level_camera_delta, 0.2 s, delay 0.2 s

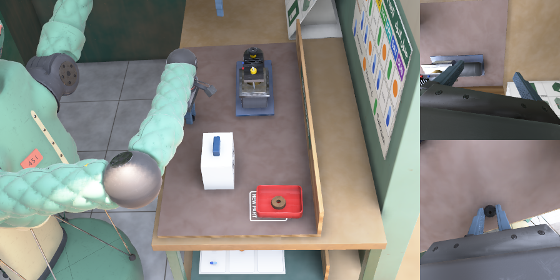R -162 1095 1122, 0 100 0, -22 0 -98, 26. L -32 888 1423, 0 100 0, 31 0 95, 110. Camera 1125, -7 73 68, 100 9 0

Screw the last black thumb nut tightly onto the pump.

R501484500500499500474 L500500500500500500500
